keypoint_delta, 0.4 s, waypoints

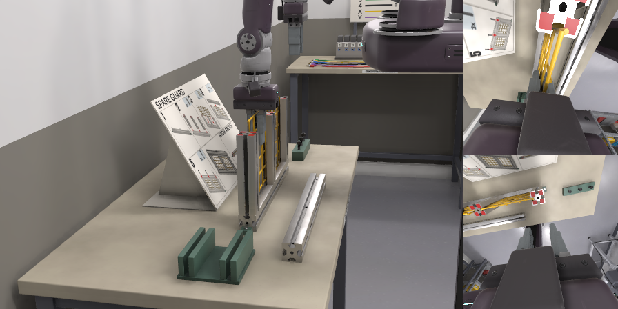R 164 190 1636, 0 100 0, 25 0 97, 36. L 47 357 1356, 0 100 0, 97 0 -25, 9. Base. Camera 537, -1 28 96, 100 3 0

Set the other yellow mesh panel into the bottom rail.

R500500500 L501502501491499501508499497 B500500500
